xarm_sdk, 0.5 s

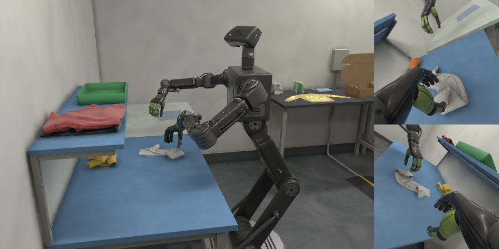R 495 -375 972, 11 22 -97, 40 88 25, 51, tips 15 14 124, 21 80 125, 4 80 125, -13 81 121, -28 82 110. L 405 -46 904, 9 -11 -99, -59 79 -14, 55, tips 15 -14 124, 21 -83 125, 4 -84 125, -12 -85 122, -26 -83 111. Base. Camera 446 1651 1574, -6 -95 -31, -100 7 -1
right.set_servo_cartesian([494.7, -375.4, 971.8, 165.6, 0.6, 155.4])
right.set_gripper_position(453)
right.move_thumb(15.2, 13.7, 124.2)
right.move_index(21.2, 79.7, 125.3)
right.move_middle(3.6, 79.9, 125.4)
right.move_ring(-12.7, 80.8, 121.5)
right.move_little(-27.6, 82.3, 109.6)
left.set_servo_cartesian([404.9, -45.8, 904.2, -172.1, 0.3, -143.2])
left.set_gripper_position(483)
left.move_thumb(15.3, -13.7, 124.5)
left.move_index(21.0, -82.5, 125.5)
left.move_middle(3.8, -84.0, 125.3)
left.move_ring(-12.0, -85.3, 121.7)
left.move_little(-26.5, -83.4, 110.7)
base.move(0.0, 0.0, 0.0)

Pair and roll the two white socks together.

right.set_servo_cartesian([494.9, -375.6, 971.6, 165.5, 0.6, 155.4])
right.set_gripper_position(452)
right.move_thumb(15.5, 14.1, 124.2)
right.move_index(21.2, 79.9, 125.3)
right.move_middle(3.7, 80.1, 125.4)
right.move_ring(-12.7, 80.7, 121.5)
right.move_little(-27.6, 82.5, 109.6)
left.set_servo_cartesian([392.6, -31.1, 886.5, -168.7, -0.1, -143.2])
left.set_gripper_position(484)
left.move_thumb(15.3, -14.5, 124.5)
left.move_index(21.1, -80.4, 125.1)
left.move_middle(3.9, -81.8, 125.3)
left.move_ring(-12.1, -81.8, 121.7)
left.move_little(-27.6, -84.5, 109.1)
